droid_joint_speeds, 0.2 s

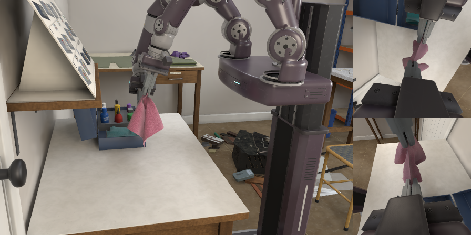R joints 11 36 46 80 -107 -57 11, 444 -83 174, 9 80 -59, 99 0 14, 6. L joints -32 23 22 102 -23 20 -37, 442 -16 252, 28 -2 -96, -96 -1 -28, 2. Torso joints 797. Base. Camera 612 1099 574, -23 -91 -35, -97 23 3

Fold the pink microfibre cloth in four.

[-0.08, 0.41, -0.04, -0.26, 0.12, -0.44, 0.01, 0.94, 0.02, -0.05, 0.00, 0.04, -0.08, 0.20, 0.06, 0.98, 0.000, 0.000, 0.000, 0.00]
